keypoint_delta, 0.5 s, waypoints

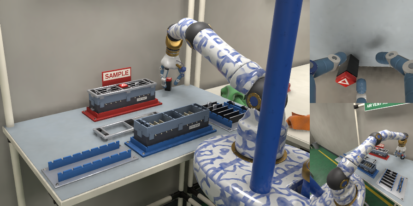R 71 507 1564, -9 97 24, -99 -7 -9, 54, tips 0 -36 146, 30 17 147, -30 17 147. Base. Camera 563, 1 37 93, 100 -2 0

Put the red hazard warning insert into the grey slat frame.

R500473500506503489497498510t500500500i500500500m500500500 B500500500
